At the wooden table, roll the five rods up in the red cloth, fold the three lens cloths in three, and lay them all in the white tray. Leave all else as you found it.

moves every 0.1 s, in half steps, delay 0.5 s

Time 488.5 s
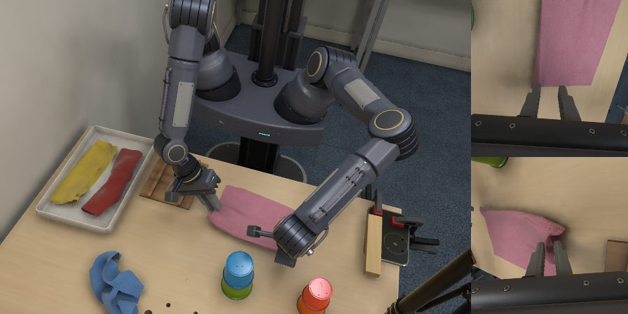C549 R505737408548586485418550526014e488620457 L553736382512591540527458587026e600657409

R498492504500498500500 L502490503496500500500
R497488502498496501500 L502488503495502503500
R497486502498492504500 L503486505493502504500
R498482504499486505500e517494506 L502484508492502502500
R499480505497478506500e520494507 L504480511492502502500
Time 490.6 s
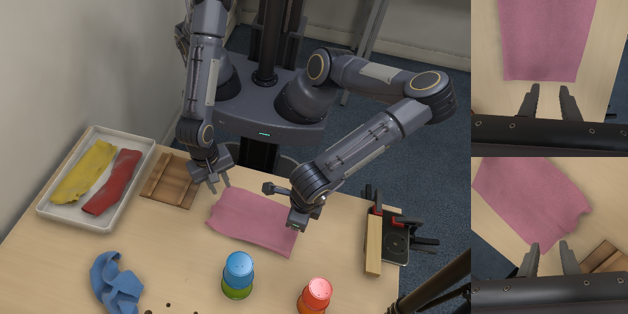C549 R509728420527596502414525455030e500611468 L559730397506598518534481592030e617640422

R508512521494468510500 L508508525493500504500
R507512519495470512500 L509508523490500503500
R507510517494468513500 L506508522490502503500
R505508516494468513500 L504506519492502502500
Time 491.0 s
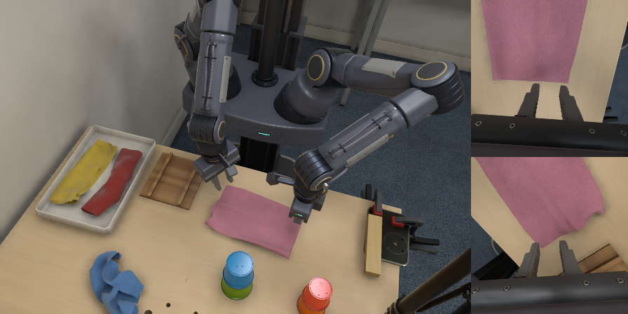C549 R511730425519598504425517436030e505611470 L561731403505599512536487592030e620636426

R504506514494470510500 L502506515495502503500
R503506512496474509500 L503504512495502503500
R503506510496476509500 L503504510494502501500
R502504508497482506500e518504508 L502502508
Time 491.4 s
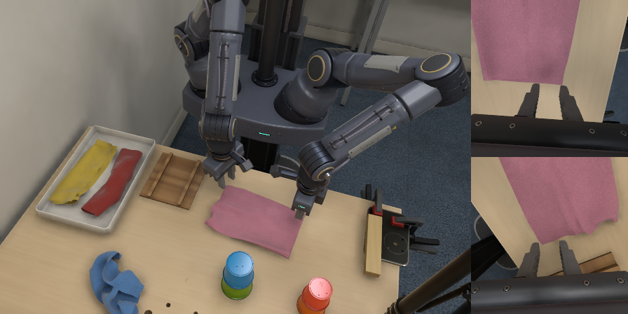C549 R513733428509600503441508420030e509611472 L563733407502600505537494593030e623633430

R500502504498488504500e513502506 L500502504497500502500
L499500503498500501500
L499498503
hold
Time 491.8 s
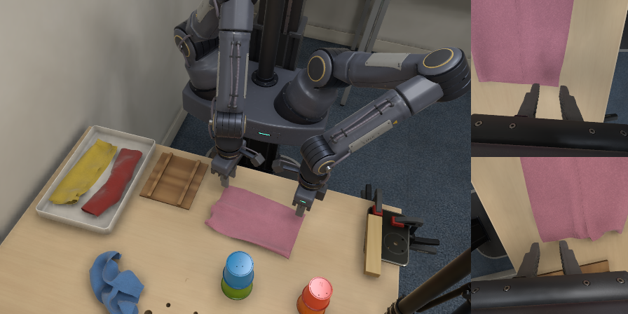C549 R514735430502600501457502410030e513611474 L564735409501600501538499592030e624632431

R499498503
hold
hold
R499502503 L499502503
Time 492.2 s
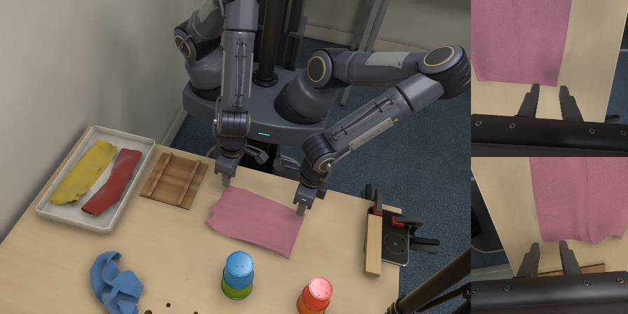C549 R514735431500600500462500407030e515611475 L564735410500600500538500592030e624632432

R499506503 L502506503
R499512505498498501500 L504512507498500501500
R499518505 L504516507
R500520504497498499500 L504518507
R500522504 L503520505
R499522503 L502522503
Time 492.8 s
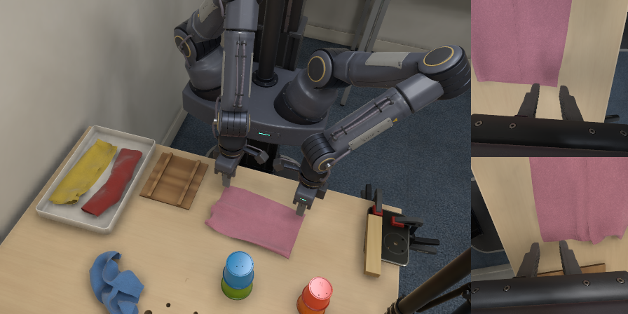C549 R514735431500600500462500407030e515612474 L564736410500600500538500592030e624632432

R499522503500498500500 L499522503498500501500e505520488
R498520501498498501500 L499520503
R499518503498498501500 L499516503
R499512503 L499512503
